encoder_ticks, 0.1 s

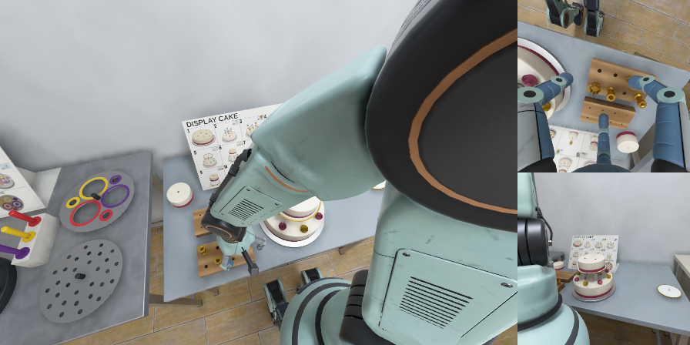R joints -44 8 141 -15 26 -18, 197 206 154, 0 -2 -100, 25 97 -2, 86, tips 0 -58 147, 42 24 147, -41 23 147. Torso joints 249. Base. Camera 43 191 746, 55 -15 -82, -27 -96 0
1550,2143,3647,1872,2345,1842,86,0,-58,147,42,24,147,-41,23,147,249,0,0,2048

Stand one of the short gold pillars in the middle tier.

1493,2225,3596,1846,2318,1930,66,0,-49,147,32,18,147,-30,17,147,249,0,0,2048
